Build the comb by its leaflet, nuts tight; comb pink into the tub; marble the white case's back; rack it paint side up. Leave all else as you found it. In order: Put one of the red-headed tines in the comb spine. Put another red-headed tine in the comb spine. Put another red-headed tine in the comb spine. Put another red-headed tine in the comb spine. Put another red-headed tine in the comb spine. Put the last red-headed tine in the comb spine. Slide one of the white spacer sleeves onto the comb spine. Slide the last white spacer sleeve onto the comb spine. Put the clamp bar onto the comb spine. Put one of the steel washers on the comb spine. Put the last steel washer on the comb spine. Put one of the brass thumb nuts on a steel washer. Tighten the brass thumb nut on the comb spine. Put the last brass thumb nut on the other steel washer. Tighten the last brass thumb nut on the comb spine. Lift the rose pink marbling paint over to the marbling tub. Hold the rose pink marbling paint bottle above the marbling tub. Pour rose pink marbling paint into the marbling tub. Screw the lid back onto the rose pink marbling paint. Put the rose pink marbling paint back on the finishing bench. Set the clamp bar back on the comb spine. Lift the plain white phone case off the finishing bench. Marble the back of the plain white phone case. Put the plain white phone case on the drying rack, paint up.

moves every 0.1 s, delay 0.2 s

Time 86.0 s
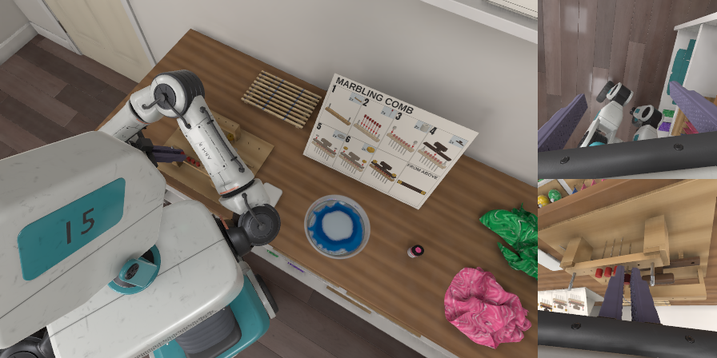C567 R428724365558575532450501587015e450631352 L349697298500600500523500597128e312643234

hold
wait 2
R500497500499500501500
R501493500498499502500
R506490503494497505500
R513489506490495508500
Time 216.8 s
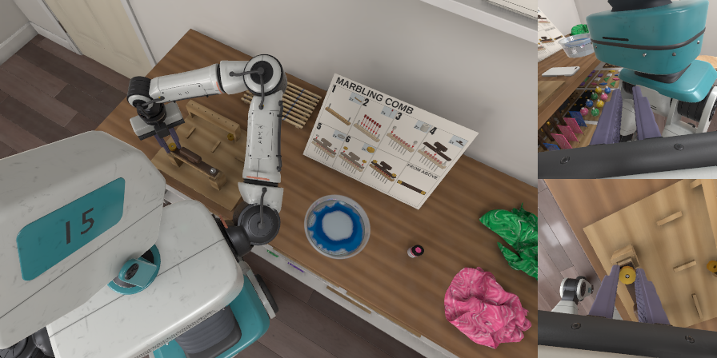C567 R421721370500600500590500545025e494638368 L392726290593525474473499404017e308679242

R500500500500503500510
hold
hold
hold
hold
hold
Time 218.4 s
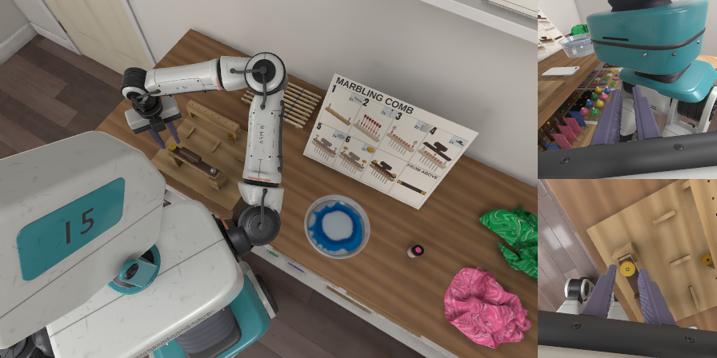C567 R420714370500600500591500542034e495636367 L392726290593525474473499404017e308679242

R508497517501480498500
R511496523502471498500
R514496527502465497500e507503501
R517497529502462496500
R520501524502461495500
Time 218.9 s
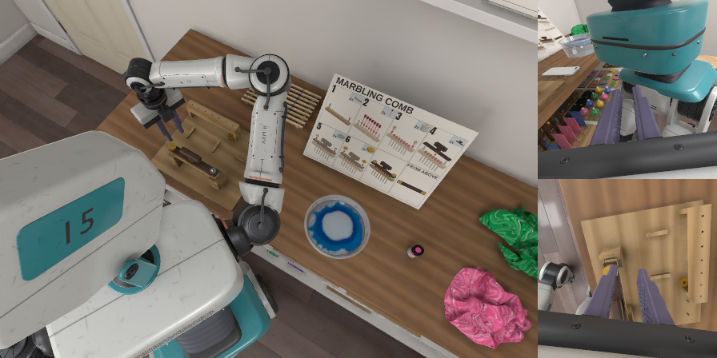C567 R424712379502600502570497572031e497638367 L392726290593525474473499404017e308679242

R523507516502460495500
R527512509501460495500
R530516503500460494500
R531518500500460493500e523507496
R531519500500461492500
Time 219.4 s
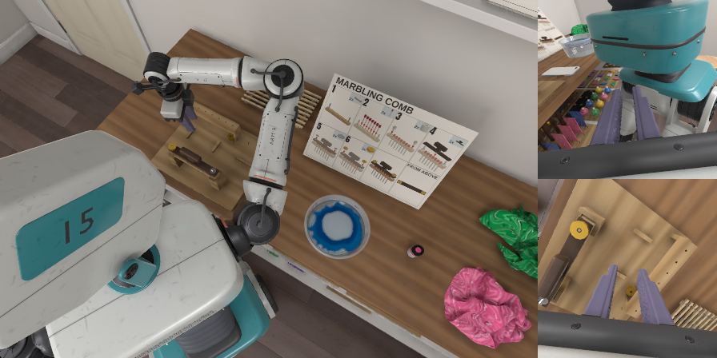C567 R437715388507599508502492600031e505642368 L392726290593525474473499404017e309679242

R530518500499462492500
R528520500498464493500
R524523501499471494500
R519525502499479495500
R512526503499488497500
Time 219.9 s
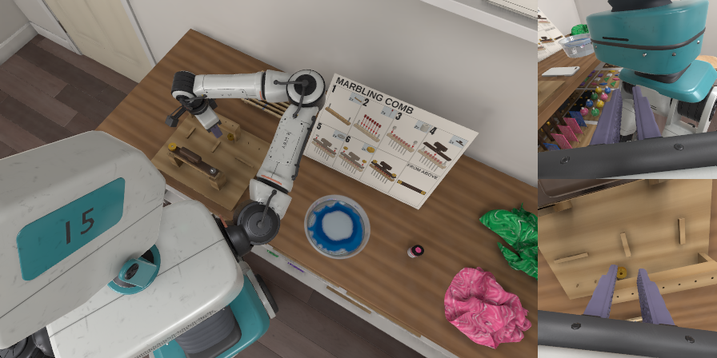C567 R454726388512598514435497576031e517648366 L392726290593525474473499404017e308679242

R507525503
R503519503500499500500
R501512502
hold
hold
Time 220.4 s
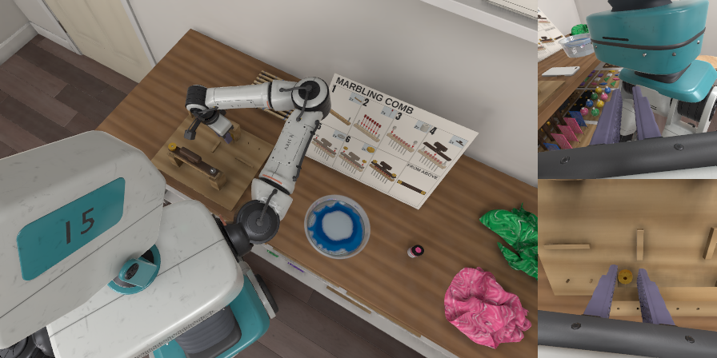C567 R458739390513598515424500565031e521654366 L392726290593525474473499404017e308679242

R500500500
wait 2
R501504501e498497500
R502508502e497500501
R503510503501500499500
R504512504
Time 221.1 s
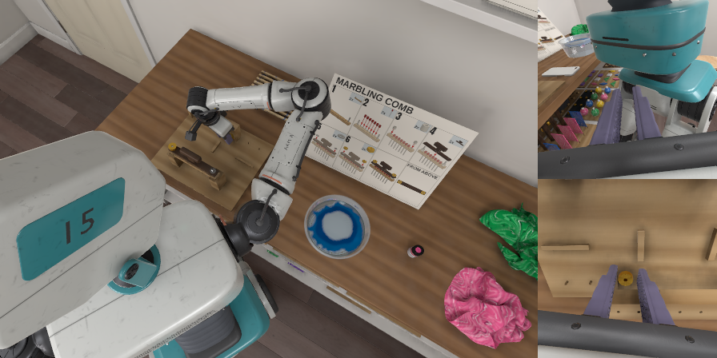C567 R459740390513598515424500565031e521654366 L392726290593525474473499404017e308679242

R502510503
R501507502
R501503501
hold
hold
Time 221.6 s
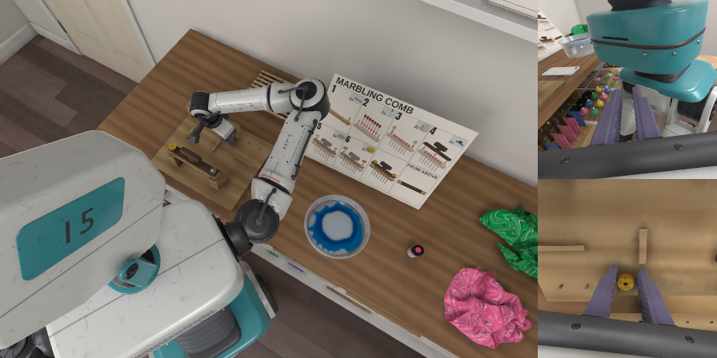C567 R460746392514598516424500565031e520656366 L392726290593525474473499404017e308679242

R500500500500500500494
hold
hold
hold
R500500499500500500494
hold
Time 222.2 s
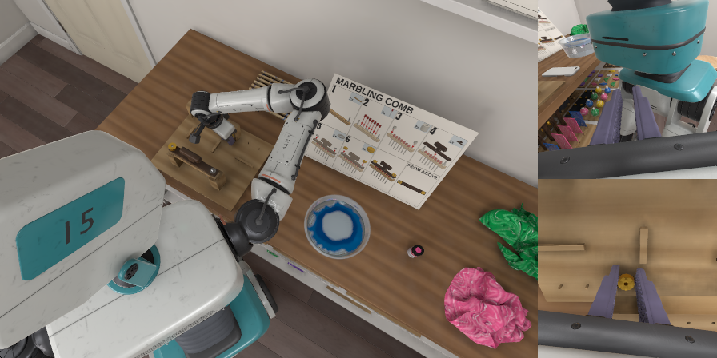C567 R460746392514598516424500565025e521656366 L392726290593525474473499404017e308679242

hold
hold
R499498499500500500494
R499496497
R499494494
R499494492
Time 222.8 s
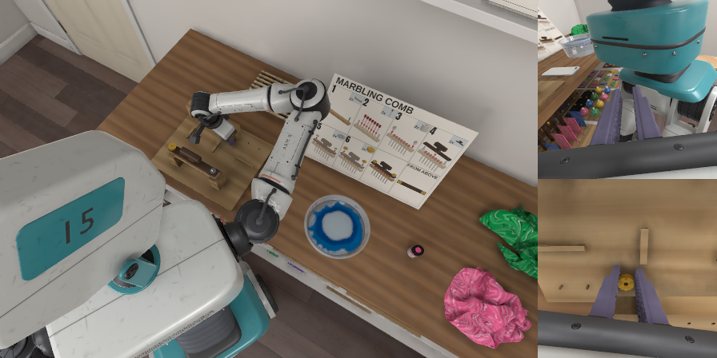C567 R460746391514598516424500565023e521656366 L392726290593525474473499404017e308679242

R501495490
R504498490
R506501490
R507503491
R505505494
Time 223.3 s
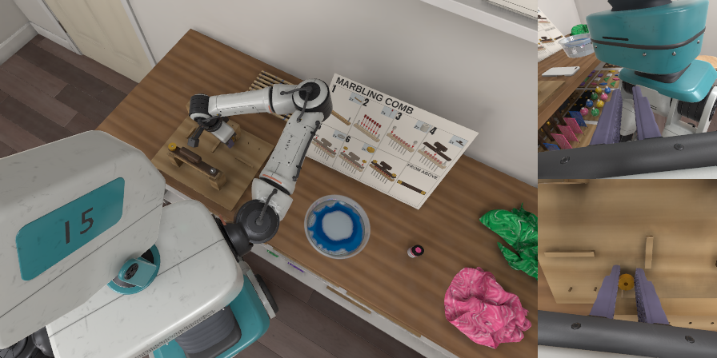C567 R460743387514598516424500565023e522655365 L392726290593525474473499404017e308679242

R504506497500500500511
R502505499
R501503499
hold
hold
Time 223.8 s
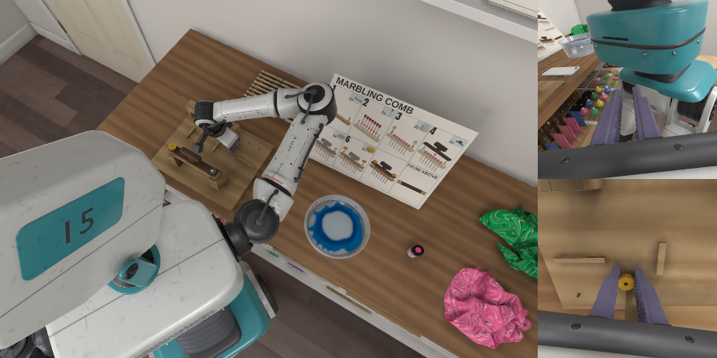C567 R463746384514598516424500565023e525657364 L392726290593525474473499404017e308679242

hold
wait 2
R501500501498499501500
R502500502496498503500
R502501503495496505500
R503501504493494505500
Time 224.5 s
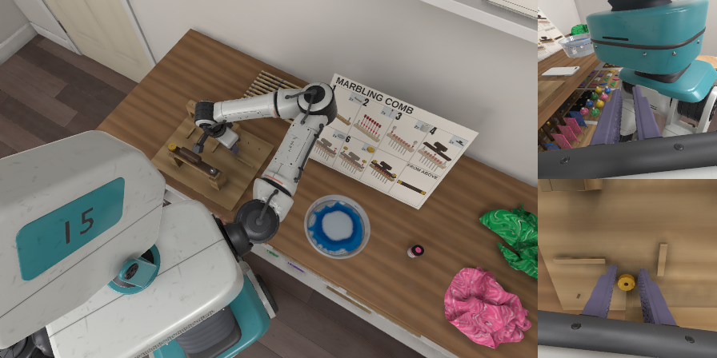C567 R463746384513598514423501564034e527657364 L392726290593525474473499404017e308679242

R503501504492494505500
R503500504493494505500
R503500503494495505500
R502500502496497504500
hold
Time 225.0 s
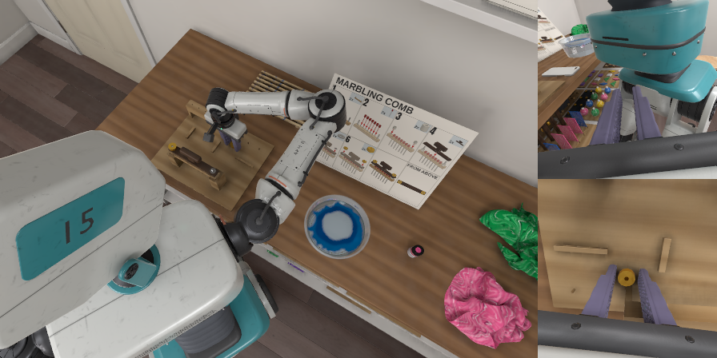C567 R465746386502600502417500556034e533660360 L392726290593525474473499404017e308679242

hold
hold
R500500500500500500492
hold
hold
hold
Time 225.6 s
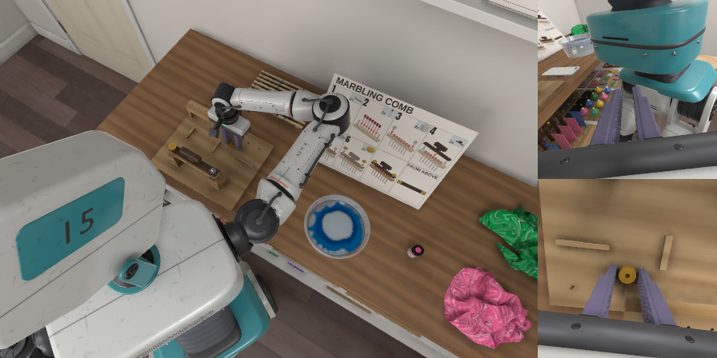C567 R465746387499600500416500554034e533660360 L392726290593525474473499404017e308679242

R500500500500500500492
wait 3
R500500500500500500492
hold
hold
R500497499
R499493497
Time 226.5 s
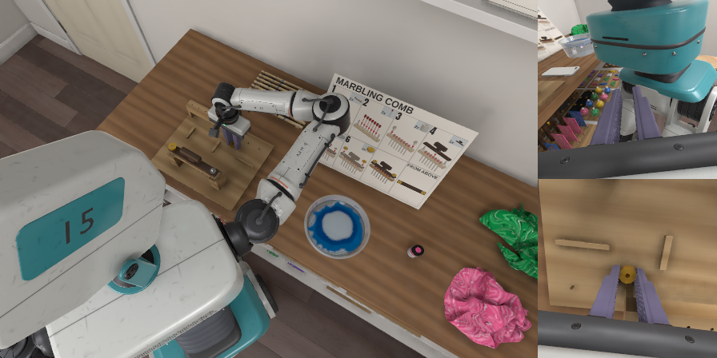C567 R465746387499600500416500554024e533660360 L392726290593525474473499404017e308679242

R499488494500499499500
R498484490499498499500
R498481487499494500500e502493497
R498479485500489500500e503492496
R498474485500482500500
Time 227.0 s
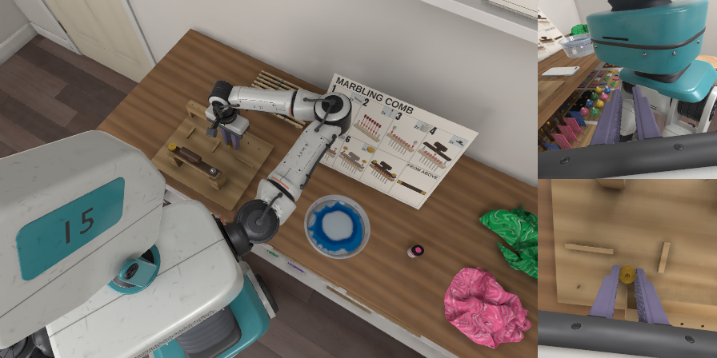C567 R465740383500600499414500552024e534659359 L392726290593525474473499404017e308679242

R498470486500476500500
R497465483499469499500
R496460480499464499500
R495458478500461499500
R494461475500459500500e496486499
